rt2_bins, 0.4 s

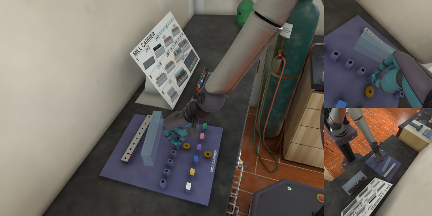R 570 156 51, 0 -1 -100, 100 8 0, 0, tips 15 36 124, 16 59 125, 7 45 62, -10 43 56, -22 42 51. Base. Camera 339 593 673, 38 -63 -68, -90 -41 -13

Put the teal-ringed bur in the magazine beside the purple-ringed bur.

0 128 128 136 128 128 128 255 128 128 128 128 128 128 128 128 128 128 128 128 128 128 128 128 128 128
